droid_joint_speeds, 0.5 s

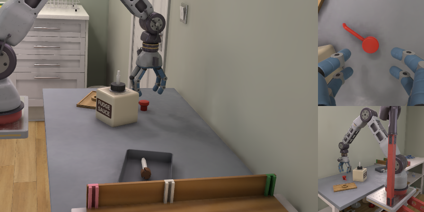R joints -9 29 107 0 44 -7, 838 83 85, 0 0 -100, 96 27 0, 66, tips 18 -41 147, 18 41 146, -18 42 147, -18 -42 147. Torso joints 306. Camera 424 -1521 600, 26 91 -33, 96 -25 7

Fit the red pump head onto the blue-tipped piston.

[0.00, 0.05, 0.02, 0.00, -0.06, -0.22, 0.47, 0.000, 0.000, 0.000, 0.000, 0.000, 0.000, 0.000, 0.000, 0.000, 0.000, 0.000, 0.000, 0.000]
